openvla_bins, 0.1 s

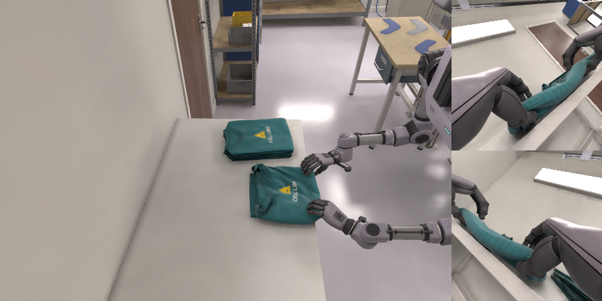R 382 113 1371, -71 69 14, -55 -42 -72, 30, tips 16 24 124, 22 69 125, 5 69 125, -13 69 122, -33 70 110. L 366 243 1229, -61 9 79, 48 83 28, 29, tips 15 -24 125, 22 -68 126, 5 -68 125, -13 -68 122, -32 -67 109. Base. Camera 1868, -6 -74 -67

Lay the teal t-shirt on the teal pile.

129 128 129 128 128 128 52 128 130 128 127 127 128 128 127 128 128 127 128 128 126 128 129 129 128 128 128 128 52 128 128 128 128 130 128 128 129 128 128 129 128 128 129 128 128 128 128
